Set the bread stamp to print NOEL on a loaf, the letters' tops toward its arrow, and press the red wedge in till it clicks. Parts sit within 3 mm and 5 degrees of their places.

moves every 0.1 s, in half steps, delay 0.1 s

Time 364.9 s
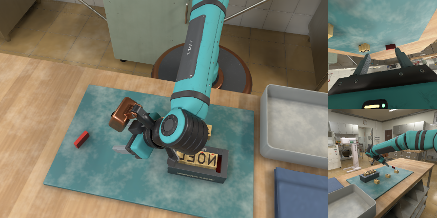C556 R469667340433568532457500410070

R376510533501512502500
R383512531501512502500
R393514528499512503500
R420518520
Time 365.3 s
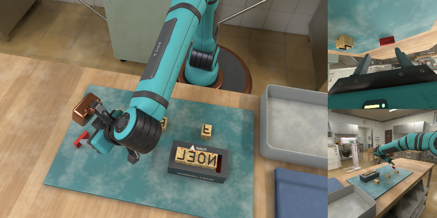C556 R446669346436567538450501413070

R448524515
R476516507
hold
hold
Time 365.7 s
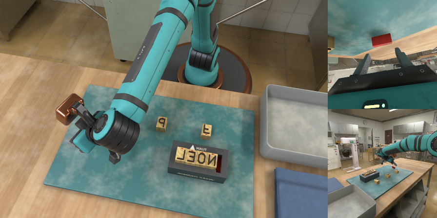C556 R436673348437567539448500415070

hold
hold
hold
R503498501
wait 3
R504510495500502500500
R504522491
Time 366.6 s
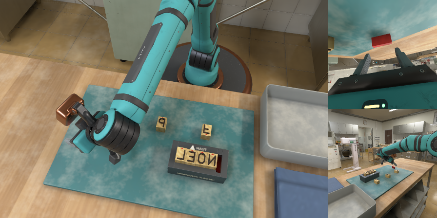C556 R436673348436567539448500415070

R504532491
R502528496
R501518502
R501506502
